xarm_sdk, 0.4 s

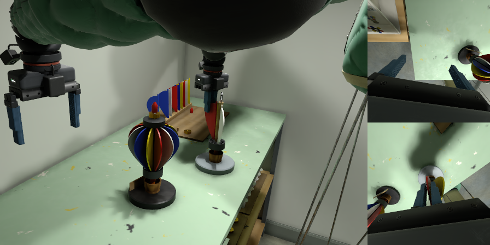R 572 28 200, -1 0 -100, -31 -95 1, 12. L 579 624 291, 0 0 -100, 0 -100 0, 110. Base. Camera 14 948 547, 55 -76 -35, -80 -60 6
right.set_servo_cartesian([572.1, 27.7, 200.2, 179.7, 0.4, -18.2])
right.set_gripper_position(93)
left.set_servo_cartesian([578.9, 623.7, 291.2, 179.8, 0.3, -0.2])
left.set_gripper_position(850)
base.move(0.0, 0.0, 0.0)

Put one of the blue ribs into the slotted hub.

right.set_servo_cartesian([575.2, 27.1, 239.1, 179.7, 0.4, -17.9])
left.set_servo_cartesian([578.8, 623.6, 291.3, 179.7, 0.3, -0.3])
